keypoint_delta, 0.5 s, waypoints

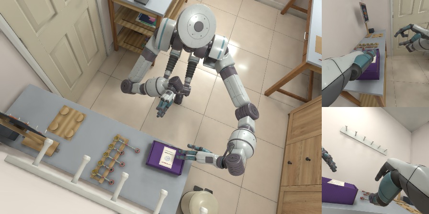R 139 1159 453, -34 48 -81, -41 -85 -33, 30, tips 21 23 153, 22 93 154, 9 54 93. L 364 1170 220, -4 94 34, 100 3 5, 35, tips 72 -128 91, 37 -177 120, 6 -190 126. Base. Camera 1285, 11 91 40, 99 -12 0

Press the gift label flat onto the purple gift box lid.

R500500500501505501497497498t500500500i500500500m500500500 L447538462494501497503501497t501500500i500501501m500500500 B500500500
